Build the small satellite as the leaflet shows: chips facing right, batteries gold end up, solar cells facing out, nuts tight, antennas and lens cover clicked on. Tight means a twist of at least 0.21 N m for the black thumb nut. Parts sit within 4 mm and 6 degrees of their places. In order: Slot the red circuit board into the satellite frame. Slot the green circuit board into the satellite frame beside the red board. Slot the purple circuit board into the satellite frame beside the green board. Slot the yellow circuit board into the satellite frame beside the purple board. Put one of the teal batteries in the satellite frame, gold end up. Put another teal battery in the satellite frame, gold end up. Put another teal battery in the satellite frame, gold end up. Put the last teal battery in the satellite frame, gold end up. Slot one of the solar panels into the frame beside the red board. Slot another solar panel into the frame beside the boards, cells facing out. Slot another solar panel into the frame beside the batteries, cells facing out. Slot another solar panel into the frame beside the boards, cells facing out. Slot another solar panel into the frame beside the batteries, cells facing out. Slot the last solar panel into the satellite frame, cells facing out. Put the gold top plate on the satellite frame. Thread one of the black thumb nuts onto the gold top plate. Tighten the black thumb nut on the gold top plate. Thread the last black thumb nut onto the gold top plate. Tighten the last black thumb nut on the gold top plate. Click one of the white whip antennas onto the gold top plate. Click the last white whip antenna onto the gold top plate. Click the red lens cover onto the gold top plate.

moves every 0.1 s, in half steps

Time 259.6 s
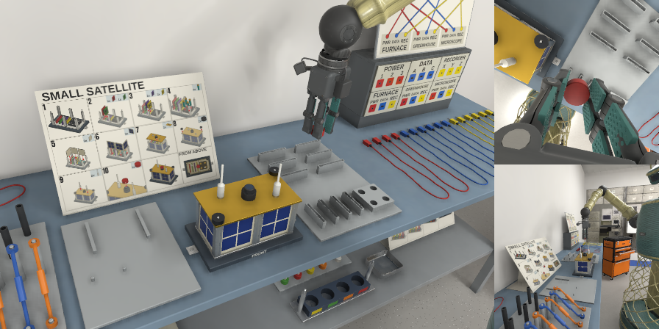C535 R548620458500600501573499568030e646494471

R419500435498496501500e411498476
R419500435e414500472
R419502435499496503500e415502471
R419502435e417506470
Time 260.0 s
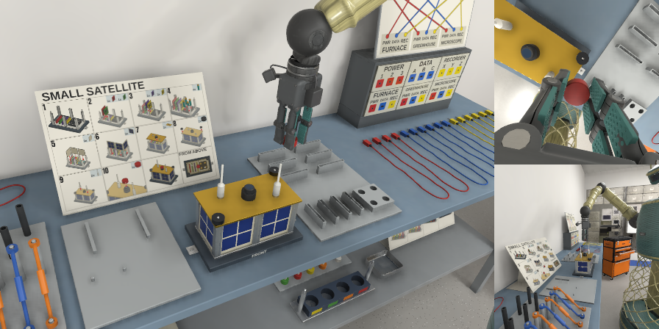C535 R530620444501600500571499570030e627494465

R419506440498498501500e418510467
R423516442498496501500e419514469
R438540451e424522477
R457560466e433530484
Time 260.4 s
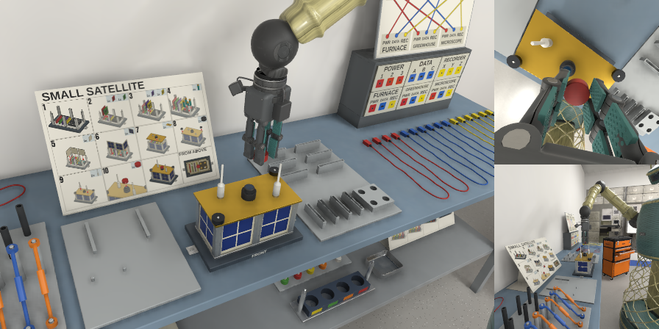C535 R516623433501600500570499572030e608497458

R478562483e452530492
R492550495e471522499
R500526500e487512501
R502508499e496504500
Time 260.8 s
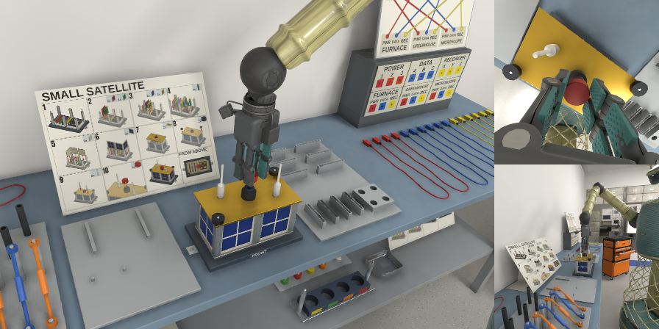C535 R511635430500600500570500572030e601502457

hold
hold
R501518502502500499500
R501532502
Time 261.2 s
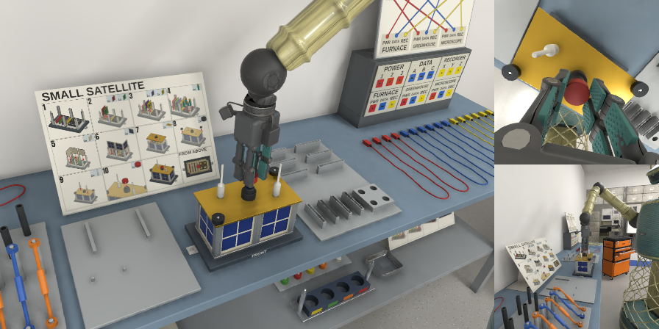C535 R512636430500600500570500572030e600502457

R500530500503500501500
R502520499
R503516498e493510504
R502520499
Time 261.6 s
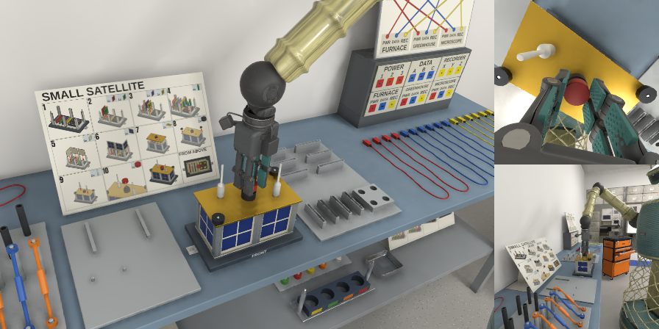C535 R512642430500600501570499572030e597504456

R500522500
R500518500
R500520500
R501518502
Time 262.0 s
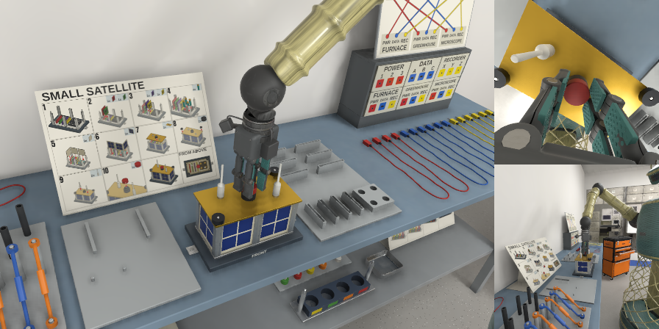C535 R512643430499600501570500572030e596505456

R501514502
R501508502
R501502502
R500494500
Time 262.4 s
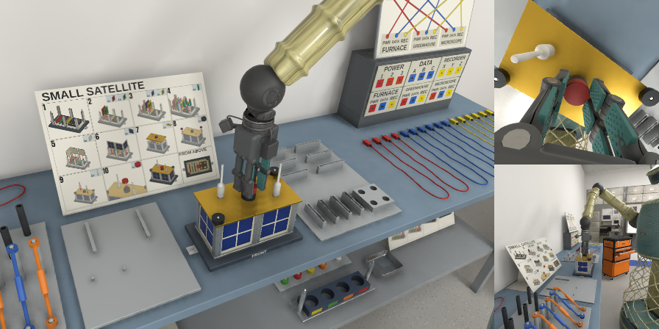C535 R512643430500600501570500572030e597504456

R500492500
hold
hold
R500496500
R500498500500500500515
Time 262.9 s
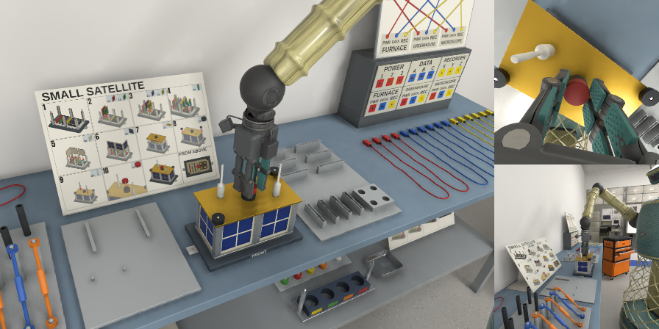C535 R512643430500600501570499572031e597504456

hold
hold
R502502499
R502496499
R502472499
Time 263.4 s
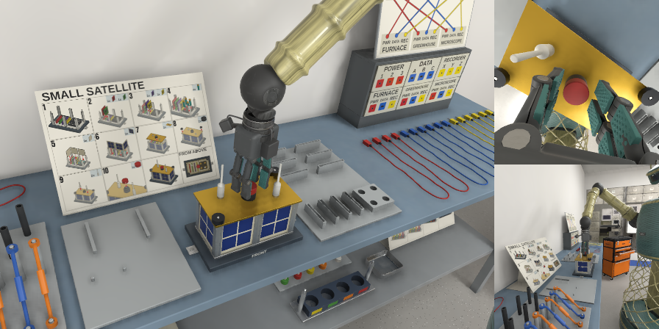C535 R512642430500600501570499572046e597504456

R500444500e528480503
R502418499e541472505
R506406498e550464501
R537420498e563460503
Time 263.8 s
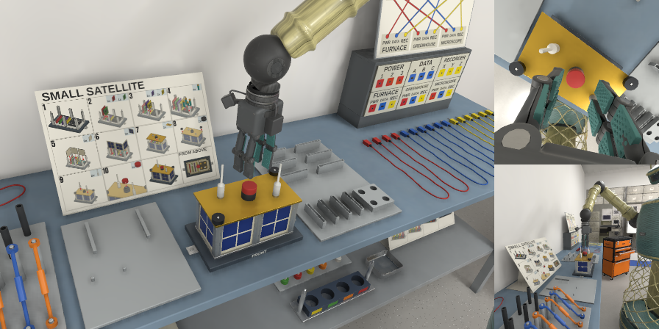C535 R512626430499600501570500572046e606497456

R569440497499500498540e577458506
R591456497499500498540e585460507
R599466499501500497540e589466510
R598472497502500499540e589470510
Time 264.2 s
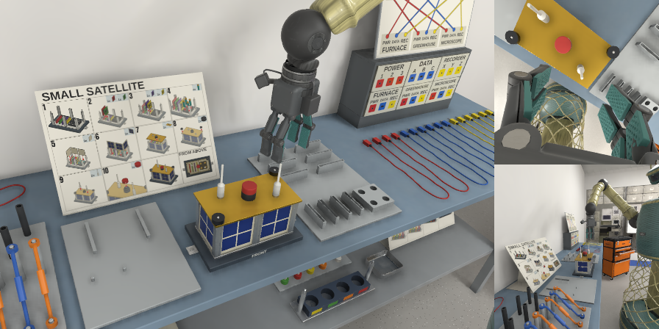C535 R530615429500600501570500572087e624488458

R589476495499500498525
R569482497
R545488500
R521496499501500497500
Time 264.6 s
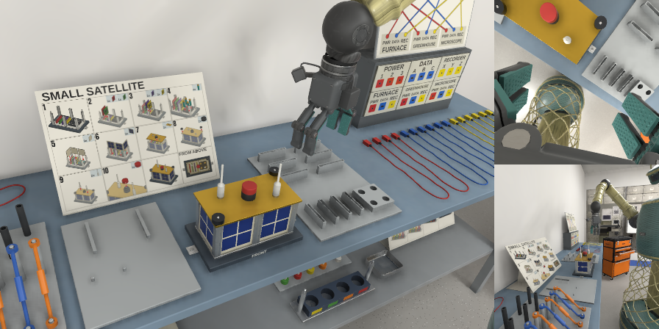C535 R546611429499600501570500572112e639484459

R506500498
hold
hold
hold
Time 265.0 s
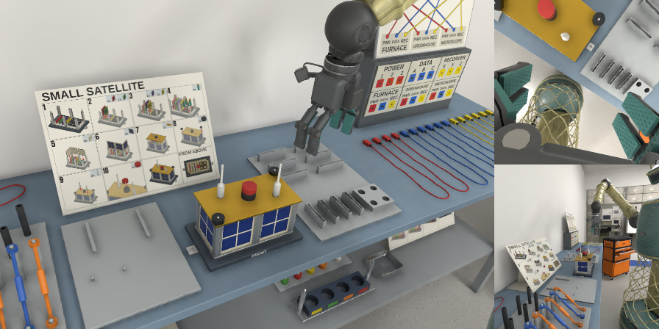C535 R546611429500600501570499572112e640484459

hold
hold
hold
hold
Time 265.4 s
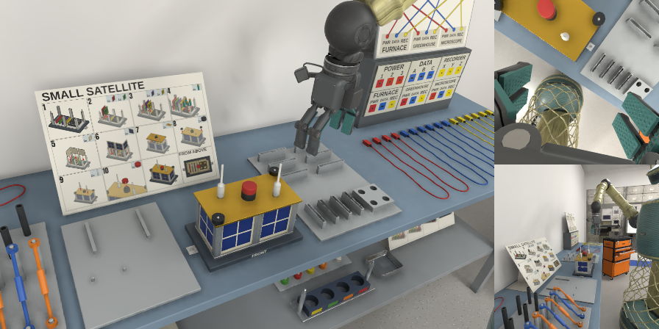C535 R546611429500600501570499572112e640484459

hold
hold
hold
hold
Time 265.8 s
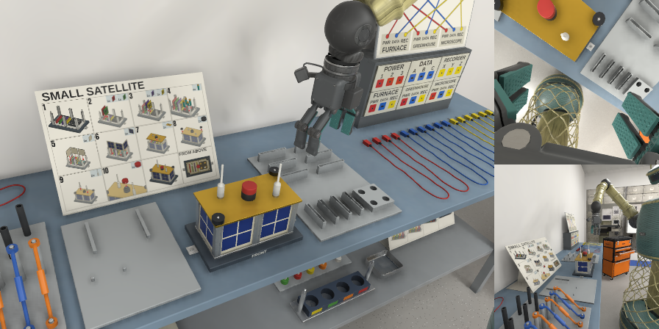C535 R546611429500600501570499572112e640484459

done
